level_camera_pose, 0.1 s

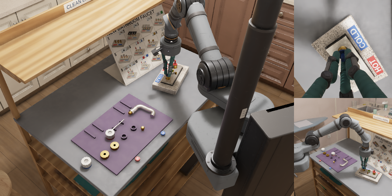R 115 984 1202, 0 100 0, -96 0 28, 14. Base. Camera 1072, 0 70 72, 100 0 0
R529746551500600500404500528014 B500500500

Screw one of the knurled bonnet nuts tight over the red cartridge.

R529744551
